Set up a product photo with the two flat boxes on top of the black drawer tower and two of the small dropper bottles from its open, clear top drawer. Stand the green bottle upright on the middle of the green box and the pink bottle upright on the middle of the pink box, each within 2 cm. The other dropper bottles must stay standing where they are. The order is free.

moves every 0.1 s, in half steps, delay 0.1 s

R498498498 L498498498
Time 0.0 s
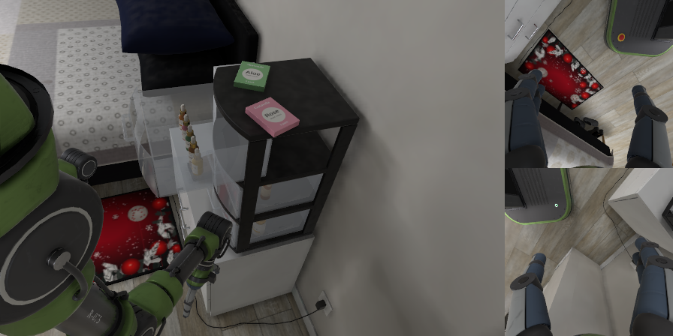C547 R484744352500600500543500590126t500425646i512574647m488574647e457657295 L384744400500600500457500410126t500575645i512426647m488426647e357657343

hold
R502494502502496498500t500507500i500493500m500493500
R505486507507488495500t500512500i500488500m500488500 L500500500
R511472516514476491500t500511500i500489500m500489500
R516454523521460486500t500510499i500490499m500490499
R521434531526448481500t500511499i500490499m500490499
R524416535529440479500t500511500i500489500m500489500
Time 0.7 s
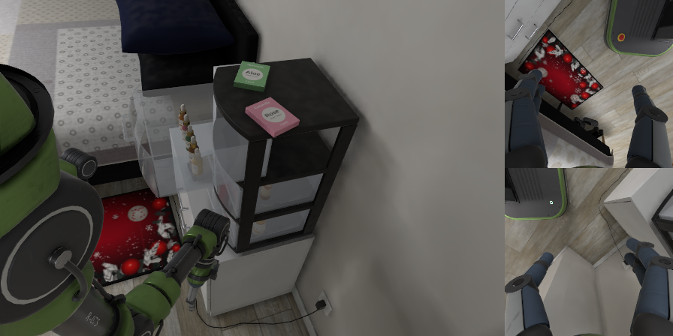C547 R485741354503600506534494594105t500438646i512560647m488560647e456657293 L385744400500600500457500410126t500575645i512426647m488426647e357657343

R523400537527434479500t500512500i500488500m500488500
R525388538523432478500t500513500i500487500m500487500
R523378539519430477500t500512500i500488500m500488500
R523368541517430477500t500512500i500488500m500488500
R522360545513430476500t500504500i500498500m500498500
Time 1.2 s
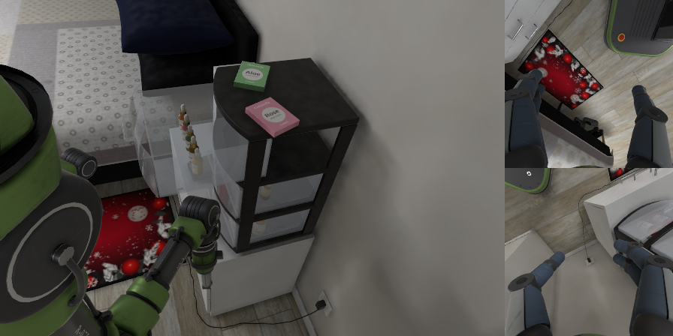C547 R490722362510596525491476597068t500457645i512542647m488542647e452657285 L385744400500600500457500410126t500575645i512426647m488426647e357657343

R517352548511430476500t500509498i500493499m500493499
R513348549509432477500t500502500i500497500m500497500
R508346553509434477500t500505500i500495500m500495500
R505346556507436477500t500505500i500496500m500496500
R501348559505436476500t500518496i500487498m500487498
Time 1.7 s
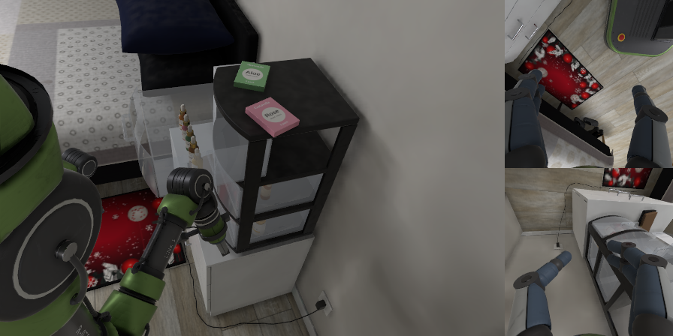C547 R494695371510592537446474580051t500466645i512534646m488534646e452657285 L385744400500600500457500410126t500575645i512426647m488426647e357657343

R494348560503436476500t500503500i500498500m500498500
R487350565501436476500t500496502
R480356571497434475500t500491502
R471366584493434474500
R460384600487434475500
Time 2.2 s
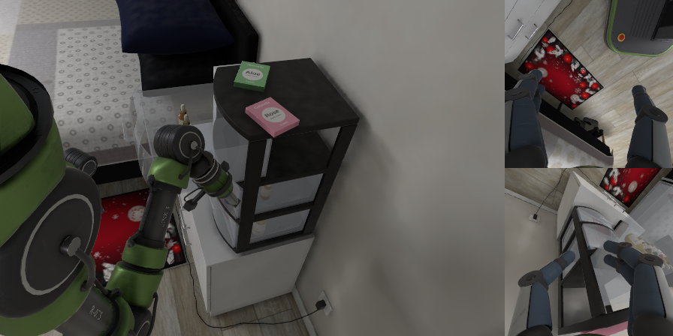C547 R493666384507591542415483550043t500470646i512530646m488530646e456656297 L385744400500600500457500410126t500575645i512426647m488426647e357657343

R446410618478436477500
R436440630472438478500
R426468638467444481500
R421490642465448483500
R417506643464452485500
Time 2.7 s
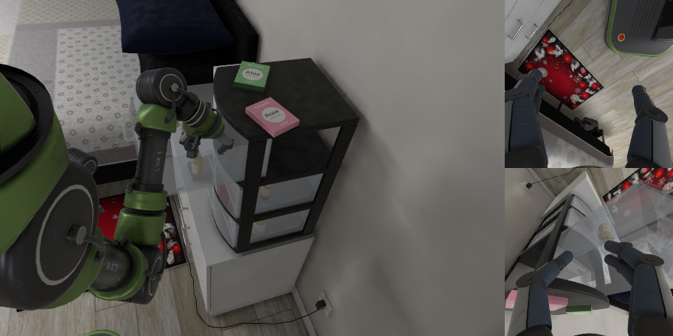C547 R483650406505595531401501512045t500468645i512530646m488530646e457650322 L385744400500600500457500410126t500575645i512426647m488426647e357657343

R419516641466454485500
R422524636469456484500
R431526623472460484500
R445526601480466486500
R461522576485472491500
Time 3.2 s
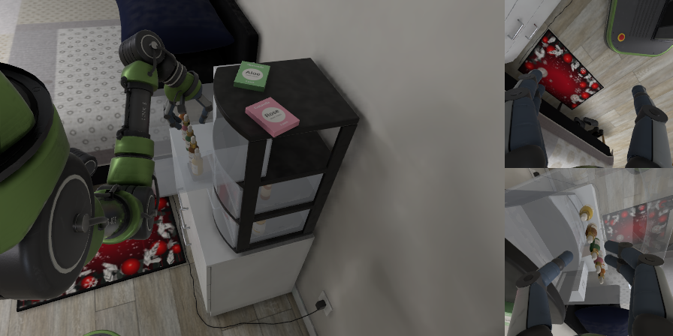C547 R469653432509599510403511480045t500468645i512530646m488530646e450638345 L384744400500600500457500410126t500575645i512426647m488426647e357657343

R476516550493480495500
R486510530496488497500
hold
hold
hold
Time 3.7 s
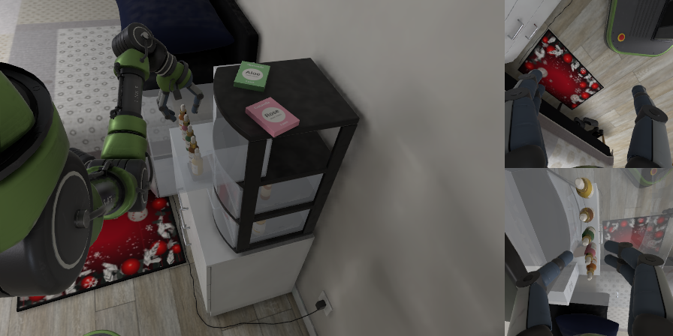C547 R463656443513599504407514467045t500468645i512530646m488530646e447631353 L384744400500600500457500410126t500575645i512426647m488426647e357657343

hold
L500498498
hold
R501498494
hold
R503498494
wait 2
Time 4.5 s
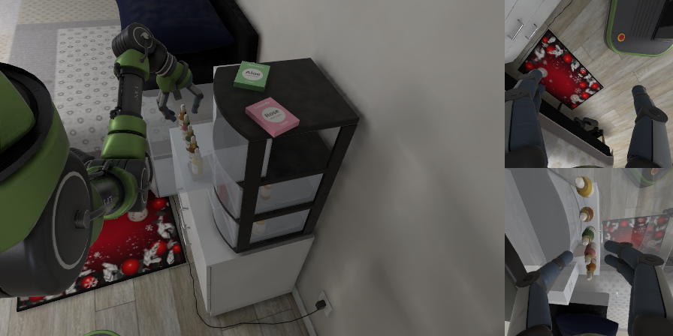C547 R463656443513599505407514466045t500468645i512530646m488530646e447631353 L384744400500600500457500410126t500575645i512426647m488426647e357657343

R501498496
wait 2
R504520499
R510542502
R517576505
R521600508
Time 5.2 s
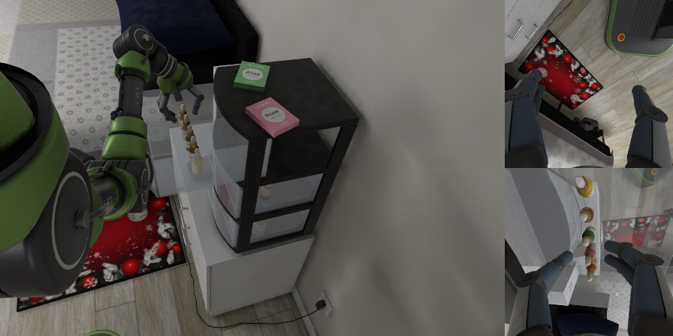C547 R464659443513599505407514466045t500468645i512530646m488530646e448631352 L384744400500600500457500410126t500575645i512426647m488426647e357657343

R519612506
R515610505
R510592500
R504568499
R503540496
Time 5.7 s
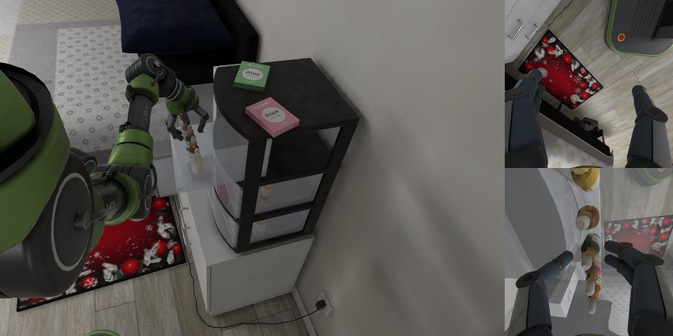C547 R467678445513599504407514466045t500468645i512530646m488530646e449633351 L384744400500600500457500410126t500575645i512426647m488426647e357657343

hold
hold
hold
R500500498
hold
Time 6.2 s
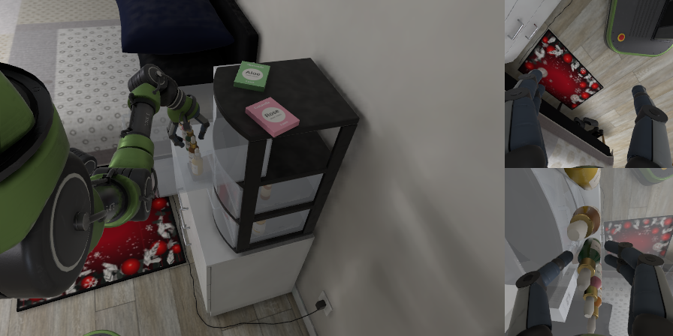C547 R467683445513599505407514466045t500468645i512530646m488530646e449634350 L384744400500600500457500410126t500575645i512426647m488426647e357657343

hold
Rt500504500i500496500m500496500
Rt500505500
Rt500505500i500496500m500496500
Rt500505500i500496500m500496500
Rt500505500i500496500m500496500
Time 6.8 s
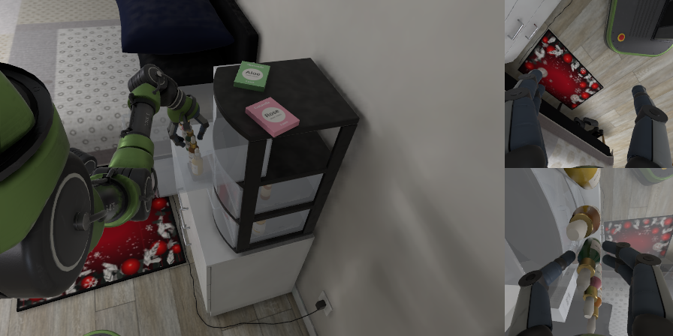C547 R467683445513599505407514466038t500472645i512527646m488527646e449634350 L384744400500600500457500410126t500575645i512426647m488426647e357657343

Rt500505500i500496500m500496500
Rt500505500i500496500m500496500
Rt500505500i500496500m500496500
Rt500499500i500496500m500501500
Ri500496500
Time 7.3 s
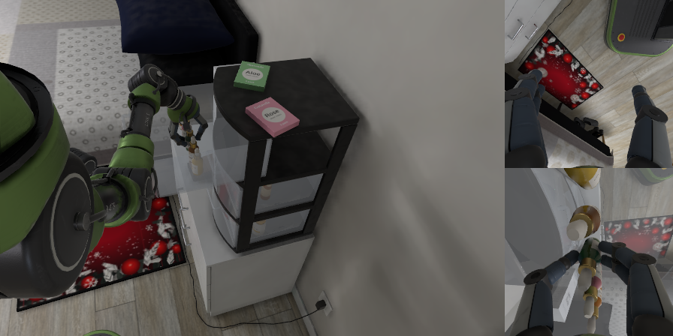C547 R467683445513599505407514466027t500478646i512521646m488523647e449634350 L384744400500600500457500410126t500575645i512426647m488426647e357657343

Rt500502500i500501500m500499500
Rt500508498i500498499m500495499
Rt500510497i500497499m500494499
Rt500507498i500496499
R501496496t500507497i500494498m500493498
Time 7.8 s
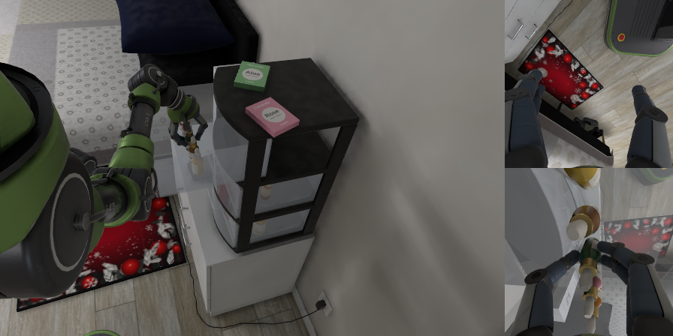C547 R467683445513599505407514466025t500480645i512520646m488523647e449634350 L384744400500600500457500410126t500575645i512426647m488426647e357657343

R501482496t500508498i500493498m500492498
R501462496
R500430498t500508498m500491498
R498402498
R496376497t500509497i500493498m500491497
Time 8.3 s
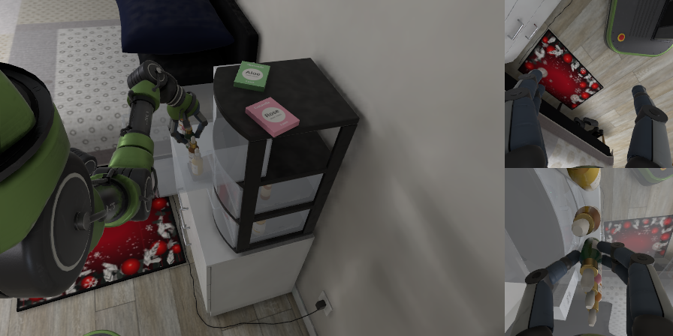C547 R467679445513599505407514466024t500480645i512520646m488523647e449634350 L384744400500600500457500410126t500575645i512426647m488426647e357657343

R495362495t500511496i500492497m500490496
R495354495500498500500t500512496i500491497m500489497
R495350495500494500500m500489497
R498350498500488500500
R506350503500482500500
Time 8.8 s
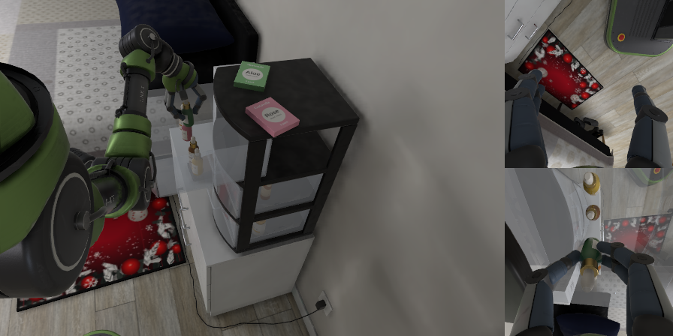C547 R467655445513599505407514466023t500481645i512520646m488522647e449630354 L384744400500600500457500410126t500575645i512426647m488426647e357657343

R522358514498476500500
R541368528498472500500
R568394546500466500500
R592424563500462500500
R608458574500460500500
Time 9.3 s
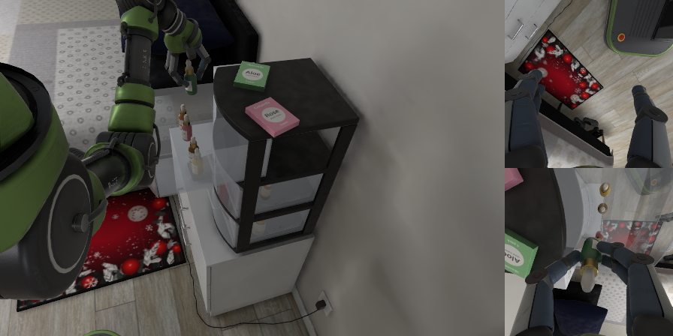C547 R471629449512599506413514452023t500481645i512520646m488522647e451620363 L384744400500600500457500410126t500575645i512426647m488426647e357657343

R617484580502460500500
R620500583502462500500
R620508583502466500500
R616510582502472498500
R609510576502478498500
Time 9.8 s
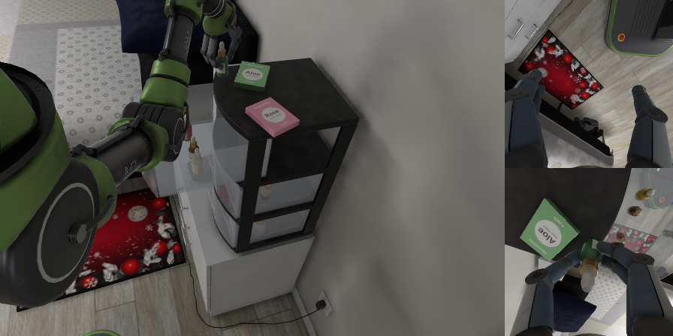C547 R492624464510599508428513432023t500481645i512520646m488522647e464609370 L384744400500600500457500410126t500575645i512426647m488426647e357657343

R591510565504484501500
R572508551504490501500
R548506534
R533502519
hold
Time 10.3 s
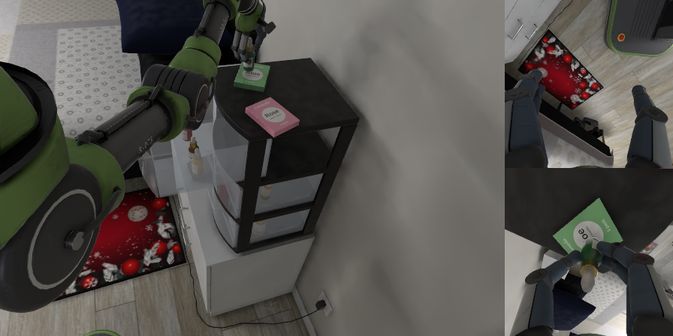C547 R509626477509599510436514424023t500481645i512520646m488522647e474593375 L385744400500600500457500410126t500575645i512426647m488426647e357657343

R506500501
hold
hold
hold
hold
hold
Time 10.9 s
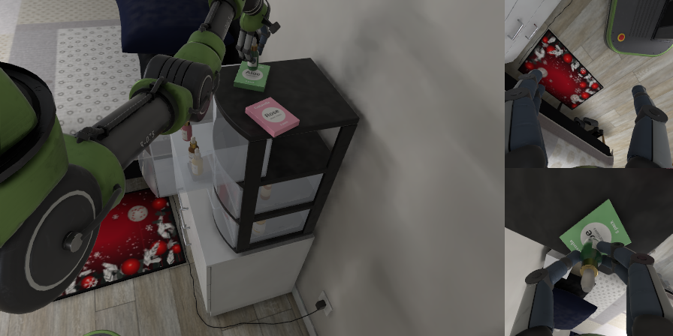C547 R511627478509599511436514424023t500481645i512520646m488522647e475590376 L384744400500600500457500410126t500575645i512426647m488426647e357657343

R499496496
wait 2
R499498496
R501504494497500504500
R504508493
R505510493497500506500
R505512493496500507500
R505510493496500507500
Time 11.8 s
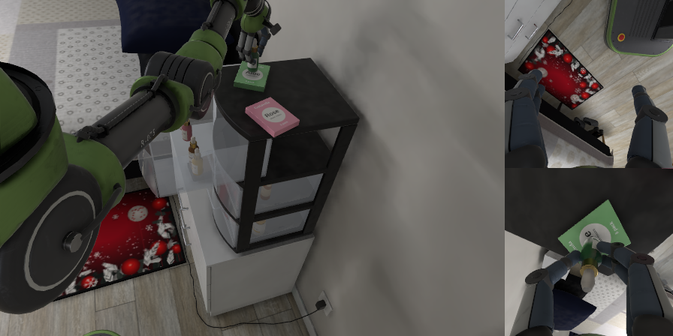C547 R512628478507599509436512424023t500481645i512520646m488522647e475588376 L384744400500600500457500410126t500575645i512426647m488426647e357657343

R504510493
R503510494t500510496m500488496
R501510494500500502500
hold
hold
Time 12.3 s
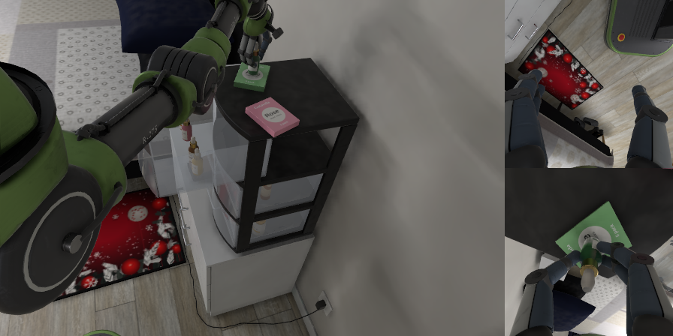C547 R513631478504600508436509424023t500480645i512520646m488522646e477586376 L384744400500600500457500410126t500575645i512426647m488426647e357657343

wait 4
R499500494
hold
hold
hold
Rt500508498i500493498m500491497
Rt500503499i500498499m500497499
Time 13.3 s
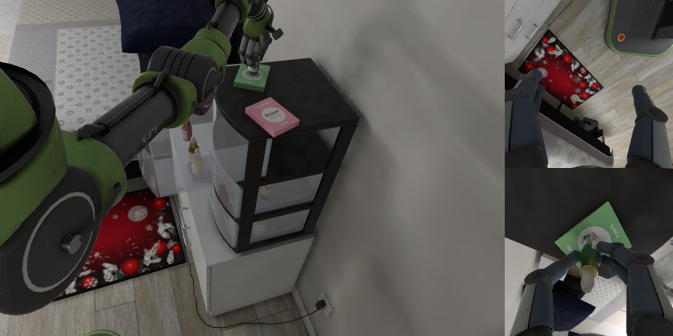C547 R512631478504600508436509424023t500480645i512519646m488522646e477586376 L384744400500600500457500410126t500575645i512426647m488426647e357657343

R499498494t500499500i500501500m500501500
Rt500498500i500502500m500502500
Rt500497500i500503500m500503500
Rt500496500i500504500m500504500
Rt500491500i500509500m500508500
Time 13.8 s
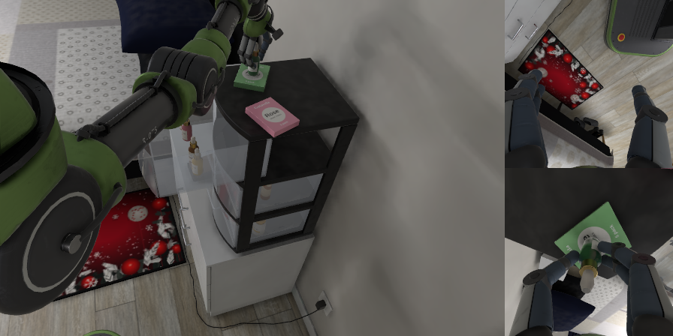C547 R512631478504600508436509424028t500477645i512521646m488524646e477586376 L384744400500600500457500410126t500575645i512426647m488426647e357657343

Rm500505500
hold
Rm500501500
R499496496
R499488496
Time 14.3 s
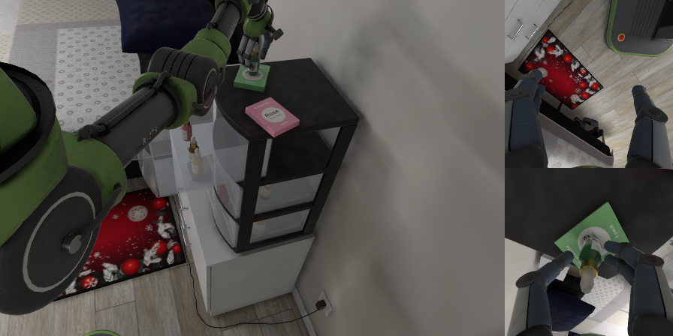C547 R512631478504600508436509424044t500469645i512530646m488530646e477586376 L384744400500600500457500410126t500575645i512426647m488426647e357657343

R499472496
R499444494
R497418493
R484392489
R467386481500502500500
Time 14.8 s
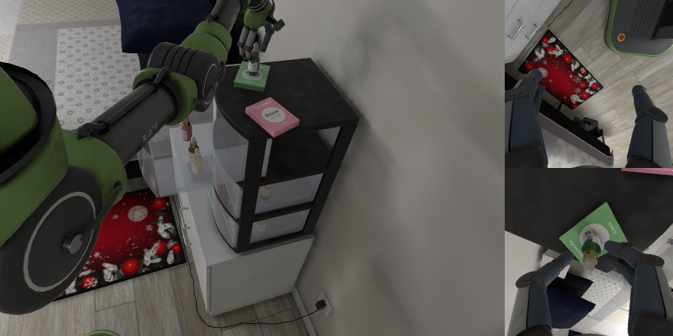C547 R512623478504600508435509424045t500469645i512530646m488531646e477584377 L384744400500600500457500410126t500575645i512426647m488426647e357657343

R435424467500508500500
R407478455500516498500
R386530445498528498500
R377560443499536496500
R377574443501544496500
